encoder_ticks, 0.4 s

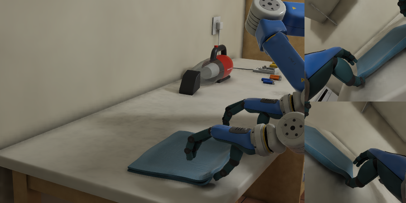R joints 100 12 -104 117 42 -115 145, 463 50 43, 51 -16 -85, 81 -24 53, 55, tips 15 12 124, 21 82 125, 4 82 125. L joints -6 62 -7 129 29 -33 34, 531 277 40, 51 -15 -85, -81 25 -53, 55, tips 15 -12 124, 21 -82 126, 4 -82 125. Torso joints 559. Base. Camera 484 1251 446, 16 -95 -26, -98 -18 2
3185,2181,862,3375,2530,736,3695,55,15,12,124,21,82,125,4,82,125,1979,2756,1972,3511,2374,1667,2433,55,15,-12,124,21,-82,126,4,-82,125,559,0,0,2048

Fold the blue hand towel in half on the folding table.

3300,2226,888,3427,2648,796,3712,55,15,12,124,21,82,125,4,81,126,2009,2849,2020,3545,2479,1607,2460,55,15,-11,124,21,-82,126,4,-82,125,558,0,0,2048
